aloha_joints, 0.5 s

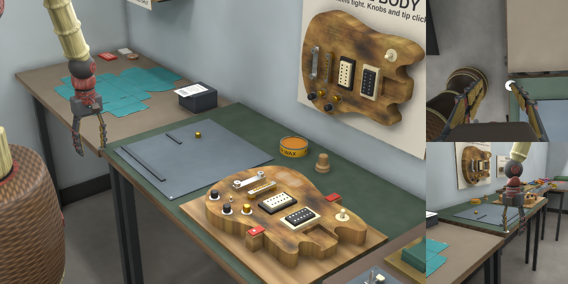R joints -46 33 24 104 2 20 -54, 380 365 841, -3 -1 -100, 99 15 -3, 70. Torso joints 290. Base. Camera 60 -1233 1695, 38 79 -47, 90 -44 -2
[-0.800, 0.573, 0.414, 1.817, 0.034, 0.356, -0.950, 0.53, 0.290, 0.000, 0.000, 0.000]

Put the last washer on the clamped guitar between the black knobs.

[-0.782, 0.572, 0.420, 1.824, 0.047, 0.357, -0.979, 0.53, 0.290, 0.000, 0.000, 0.000]
